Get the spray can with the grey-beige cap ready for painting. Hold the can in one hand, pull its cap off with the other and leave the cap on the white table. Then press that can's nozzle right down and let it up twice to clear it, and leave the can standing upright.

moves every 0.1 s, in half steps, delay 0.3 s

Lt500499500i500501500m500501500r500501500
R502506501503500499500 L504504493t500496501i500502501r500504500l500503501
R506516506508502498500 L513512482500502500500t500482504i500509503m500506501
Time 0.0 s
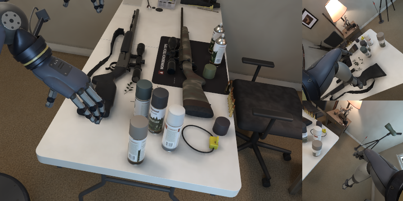C541 R465613369500600500599500486096t515488623i521606624m504606625r487607622l472604602e398597311 L447605487500600500401500514096t515512623i521394624m504394625r487393622l472396602e379606535

R513534510515504495500 L527522467500504500500t500498501i500502501m500503500l500502501
R521550515521506492500 L541532450500506500500
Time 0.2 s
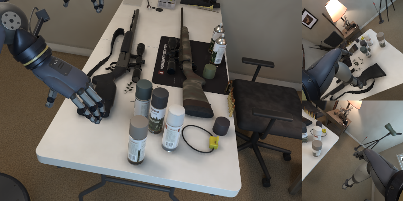C541 R465613369500600500599500486096t515488623i521606624m504606625r487607622l472604602e398597311 L447605487500600500401500514096t515511623i521395624m504394625r488394622l472396602e379606535

R525562520528508491500 L550540439500506500500
R527568521531508491500 L554546432500506500500
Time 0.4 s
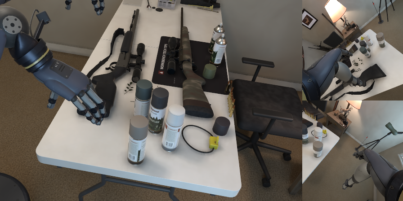C541 R465615370501600504599499485096t515488623i521606624m504606625r487607622l472604602e398598310 L449607485500600500401500515089t515503626i521400626m504397626r488397622l472399603e380606535

R526572523532508489500 L555548428500508500500
R527572525532510489500 L555548428501508498500
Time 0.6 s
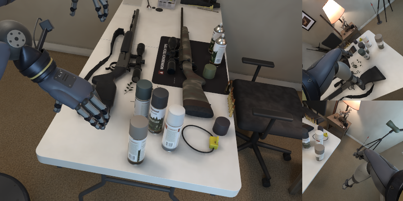C541 R468621372505599513598498483096t515488623i521606624m504606625r487607622l472604602e398603309 L454610479500600500401500517094t515507625i521398626m504398625r488397622l472398604e383607533

R527572525534510490500e487566490 L556546429499508497500
R527574525534508490500e485564491 L556548429498506499500
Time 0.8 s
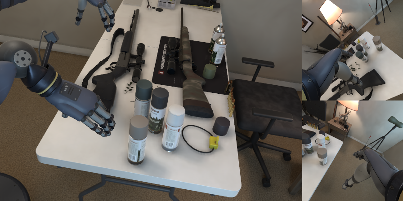C541 R471629375508597524598497479096t515488623i521606624m504606625r487607622l472604602e398610308 L460616472499600500402499519096t515508624i521398625m504397625r488397622l472398604e389608529

R528574524532508489500 L556546429500506500500
R528574524532510489500 L556548429501508498500
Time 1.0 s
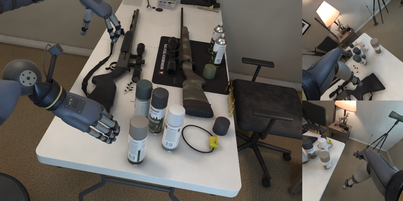C541 R474636378513593535597495475096t515488623i521606624m504606625r487607622l472604602e397617307 L466621464499600500403499522096t515508624i521398625m504397625r488397622l472398604e395610525

R527574525532510489500 L556546429499508497500e543510447
R526576527532508489500 L555548430498508499500
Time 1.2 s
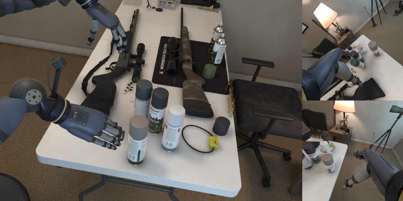C541 R477644381518587546596495472096t515488623i521606624m504606625r487607622l472604602e395624306 L472626456499600500403499525096t515508624i521398625m504397625r488397622l472398604e401611520

R528574528532508489500 L554548432499508497500
R526574527532510489500 L555552430501508498500
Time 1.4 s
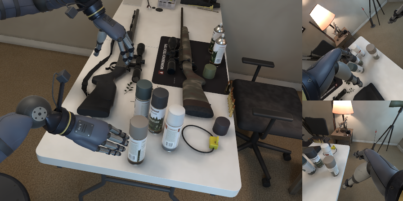C541 R481652384523580555595495468096t515488623i521606624m504606625r487607622l472604602e394632307 L478631448499600500404499528096t515508624i521398625m504397625r488397622l472398604e406613513

R525574529535510488500 L555552430501506498500
R525576529535510488500e478574545 L554554432498506499500
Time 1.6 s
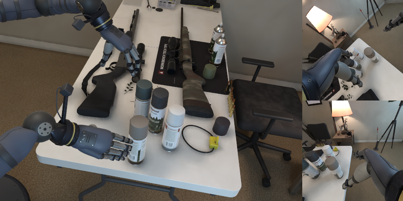C541 R484659388527572563593495465096t515488623i521606624m504606625r487607622l472604602e392640308 L484636441499600500405499531096t515508624i521398625m504397625r488397622l472398604e411614507

R525572529531510491500 L548556438498508499500
R522564529528510491500 L544556445499506497500
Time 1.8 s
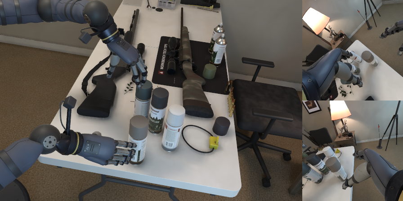C541 R487667391532563570592496461096t515488623i521606624m504606625r487607622l472604602e390648312 L490642434499600500406499533096t515508624i521398625m504397625r488397622l472398604e415616500

R515552525524508491500 L534546458499504497500
R509538520516506493500 L524534472499504497500
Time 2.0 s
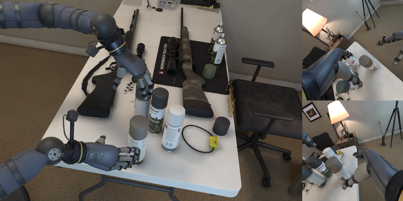C541 R490675394537552577591498458096t515488623i521606624m504606625r487607622l472604602e388656316 L496648426499600500407499536096t515508624i521398625m504397625r488397622l472398604e418618493

R505522512509504496500 L514518485
hold
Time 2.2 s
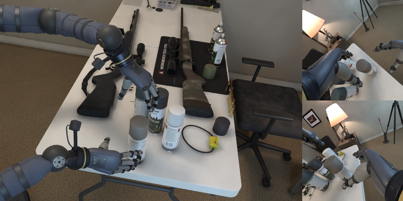C541 R492681398541543580589500455096t515488623i521606624m504606625r487607622l472604602e385662322 L501654421499600500407499538096t515508624i521398625m504397625r488397622l472398604e421621486

L500500500500500500500
hold
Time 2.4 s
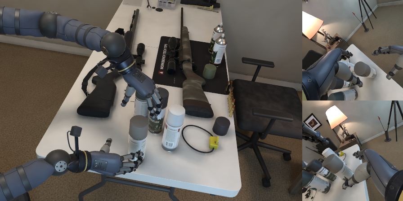C541 R493684399543538582589500453096t515488623i521606624m504606625r487607622l472604602e383667328 L503657418500600500408500539096t515508624i521398625m504397625r488397622l472398604e422622481

Rt500501500i500499500m500499500r500499500 Li500499500m500501500r500501500l500498499
R505504508t500504501i500498501r500496500l500497501 L500502500t500496500i500507500m500509500r500505500l500504502
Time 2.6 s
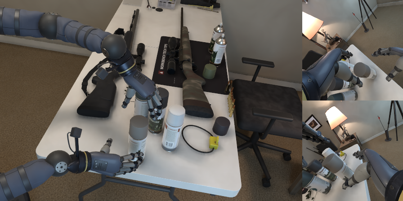C541 R493685400544537582588500453096t515488623i521606624m504606625r487607622l472604602e383668329 L503657418500600500408500539096t515508624i521398625m504397625r488397622l472398604e422622480

R511510521t500518504i500491503m500494501r500494500l500495503 L500510500i500510500m500510500l500506503
R522516541t500508501i500492501m500492500r500493500l500495503 L500520500t500496500i500506500m500505500r500505500
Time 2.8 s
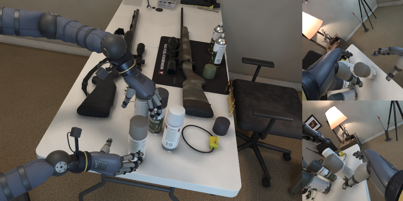C541 R493685400544537582588500453096t515488623i521606624m504606625r487607622l472604602e383668329 L503657418500600500408500539096t515508624i521398625m504397625r488397622l472398604e422622480

R532522556i500494500m500490500l500494503 L500530500t500496500i500502499m500503500r500505500l500505502
R533524562m500496500r500495500l500498501 L502538501t500495500i500501500r500505500
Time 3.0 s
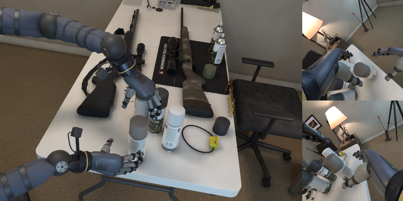C541 R494685401544537582588500453096t515491624i521604625m504605625r488604622l472602603e383668330 L503658418500600500408500539088t515506625i521402626m504402625r488400622l472400604e422622480

R528524554m500501500r500496500l500497501e526478569 L502542501t500499500i500499500m500501500
R521520543t500513501i500494501m500497500e524474554 L500542500t500490501i500505501m500504500
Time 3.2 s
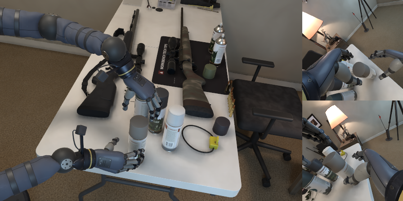C541 R497687406543537582588500453083t515500626i521596626m504599626r488600622l472599605e385668335 L503660417500600500408500539083t515504624i521406626m504406625r488403622l472404606e422623480

R516512528t500502500i500497500r500498500l501500500 L498536499t499500500i500500499m500501500
R509508517t500503500i500495500r500495500l501494502 L500528500t500491500i500505500m500502500
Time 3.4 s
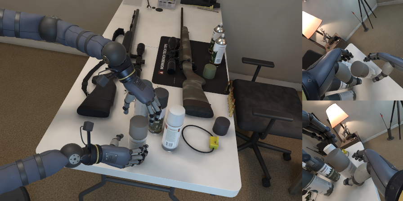C541 R500690412543537582588500453083t515498625i521596625m504596626r488597622l472597606e387667344 L503665418500600500408500539078t515500625i521407625m504407625r488406622l472406607e421625480

R505502508t500500499m500495500l500487503 L500522500t500503499i500498499m500498500l501502501
R501500503i500496500m500495500r500495500l500488502 L500518500i500499500
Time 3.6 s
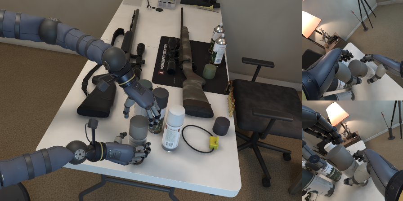C541 R502692417543537582588500453076t515503625i521594626m504596626r488595622l472595607e390664349 L503669418500600500408500539073t515497625i521409626m504409625r488407622l472406607e421627480

Rt500503500i500496500m500495500r500495500l500492501 L499516497
Rt500504500i500496500m500495500r500495500l500495500 L498510499l500499500
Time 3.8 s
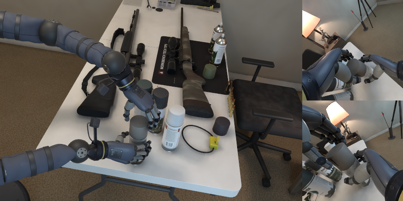C541 R503693418543537582588500453075t515503625i521591626m504593626r488592622l473593608e391662353 L503672418500600500408500539070t515495625i521410625m504409625r488407622l472406607e421629480

Rt500504500i500496500m500495500r500495500l500494500 L500504500l500498499
Rt500504500i500495500m500500499r500495500
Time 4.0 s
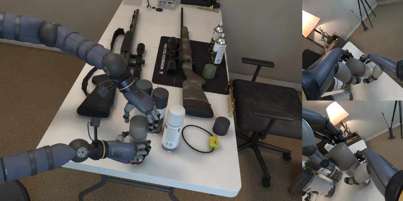C541 R503693418544537582588500453070t515505624i521589626m504590626r488590622l472584609e391662354 L503674418500600500408500539075t515498624i521408625m504408625r488407622l473408608e420630480

Rt500504500i500495500m500501500r500501500l500495500 Lt500494500i500506500m500505500r500505500l500504501
Rt500504500i500498500m500498500r500499500l500505500 L498500499l499506501
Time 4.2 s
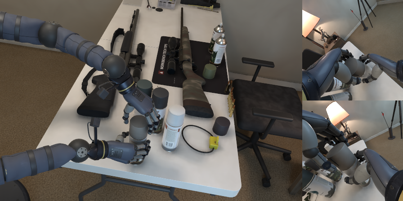C541 R503693418544537582588500453066t515507625i521587625m504588626r488587622l472581609e391662354 L503675418500600500408500539076t515499624i521408625m504407625r488407622l473407608e420631480

Rt501520498i500491499m500493499r500497500 Lt500494500i500506500m500505500r500505500l499504500
Rt502535493i500483498m500489498r500496500 Lt500495500i500506500m500505500r500505500l499501499
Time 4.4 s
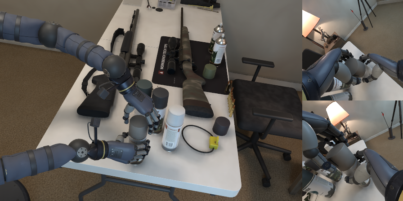C541 R503693418544538582588500453063t515508625i521585625m504587625r488585622l472577609e391662354 L503675418500600500408500539076t515499624i521408625m504408625r488407622l473409608e420631480

Rt503540490i499479497m500488498r500494500 Lt500495500i500505500m500505500r500505500l499498499
Rt503541489i499477497m500486498 Lt500499500i500505500m500505500r500505500l499497498
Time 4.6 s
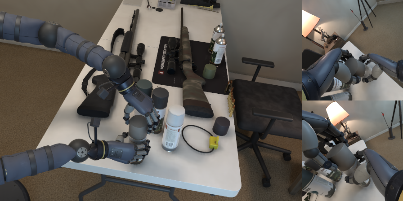C541 R503693418544538582588500453062t515509625i521585625m504587625r488586622l472579609e391662354 L503675418500600500408500539066t515494624i521413625m504412625r488411622l473415610e420631480

Ri499476497l500497500 Lt500501500i500501500m500505500r500505500l499496498
Lt500491500i500504500m500502500r500505500l499501498
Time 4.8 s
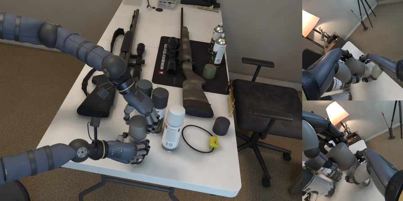C541 R503693418544538582588500453059t515511624i521584625m504586625r488585622l472582609e391662354 L503675418500600500408500539061t515492624i521416625m504414625r488414622l473418611e420631480

Lt501474497i500512499m500505499r500504500l499502498
Lt503460491i499519497m500509498
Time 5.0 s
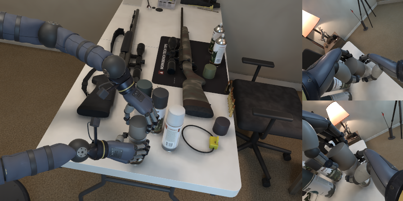C541 R503693418544538582588500453058t515511624i521584625m504585625r487585622l472583609e391662354 L503675418500600500408500539060t515492624i521417625m504416625r488417622l473418611e420631480

Lt503459490i499522497m500511498
Lt503460489i499524496m500514497r500502500l500502500
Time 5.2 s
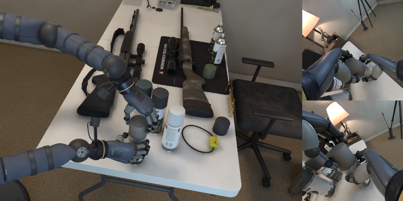C541 R503693418544538582588500453058t515511624i521584625m504585625r487585622l472580609e391662354 L503675418500600500408500539059t515491624i521418625m504417626r488420622l473419611e420631480

Li499525496
Lr500502500
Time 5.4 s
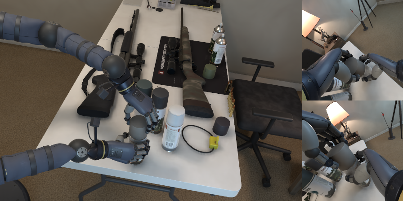C541 R503693418544538582588500453058t516512624i521585625m504586625r487585622l472580609e391662354 L503675418500600500408500539056t515488624i521417625m504416625r488422622l472420609e420631480

hold
Lr500505499
R500502500e505496496 L500496500
R500506500e505494496 L500494500e501490503
L501490498
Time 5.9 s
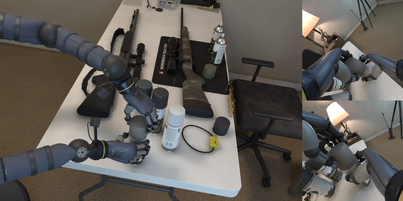C541 R503693418544538582588500453058t516512624i521585625m504586625r487585622l472580609e391662354 L503675418500600500408500539056t515487624i521417625m503417625r488423622l472422609e420631480

R498508499 L501486498
R498510499t501540489 L501482498
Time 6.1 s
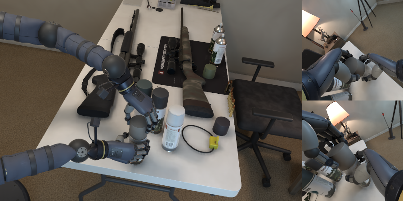C541 R503693418544537582588500453058t516512624i521585625m504586625r487585622l472580609e391662353 L503675418500600500408500539056t515487624i521417625m503416625r487424621l472422609e420631480

R498512499 L500480500
L498476499
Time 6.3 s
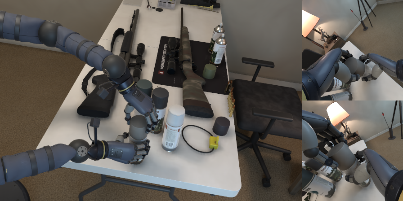C541 R503693418544537582588500453058t516512624i521585625m504586625r487585622l472580609e392662353 L503675418500600500408500539056t515487624i521417625m503416625r487424621l472422609e420630480

L499490502
R502508497e505494491 L502484501
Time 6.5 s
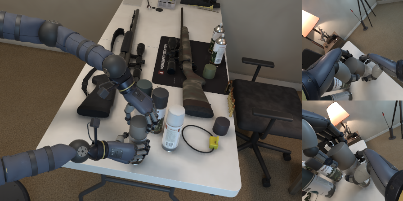C541 R503693418544537582588500453058t517512624i521585625m504585625r488585622l472580609e392662353 L503674418499600500408499539056t515487624i521417626m503417625r487424621l472422609e421630480

R502504497 L502476501
R500500496 L500468500
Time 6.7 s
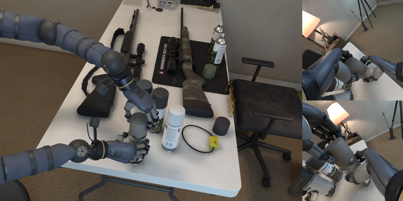C541 R503693419544537582588499453058t516512624i521585625m504586625r488585622l472580609e392662354 L503671418500600500408500539055t515487624i521417626m503417625r487425621l472422609e421628480

R499498497 L500464500
L500464500
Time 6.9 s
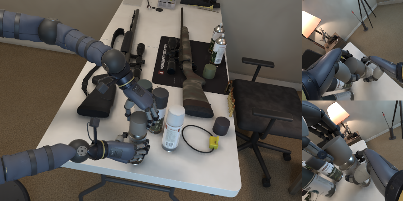C541 R503693419544537582588499453058t516512624i521584625m504586625r488585622l472580609e392661353 L503669418500600500408500539055t515487624i521417626m503417625r487425621l472422609e421628480

R501500498t500540489r501494499 L501470498
hold
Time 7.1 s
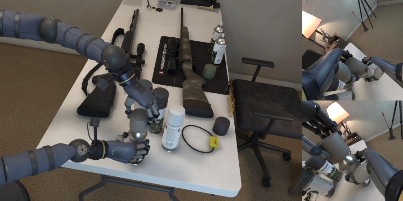C541 R503693418544537582588500453058t516512624i521585625m504586625r487585622l472580609e392661352 L503666418500600500408500539055t515487624i521417626m503417625r487425621l472422609e421626481

L500494500
hold
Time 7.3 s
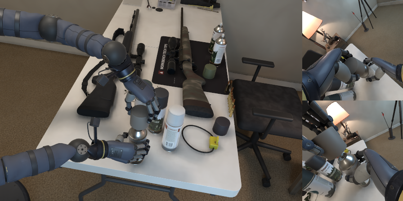C541 R503693418544537582588500453058t516512624i521585625m504586625r487585622l472580609e393661352 L503662418500600500408500539055t515487624i521417626m503417625r487425621l472422609e421624481

L500500500
L497500501
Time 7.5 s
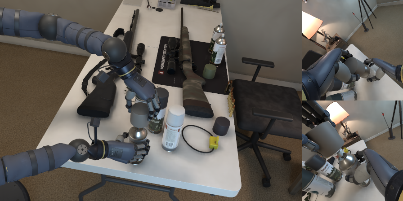C541 R503693418544537582588500453058t516512624i521584625m504586625r488585622l472580609e393661352 L503660418500600500408500539055t515487624i521417626m503417625r487425621l472422609e422623480

L490500513
L479502527
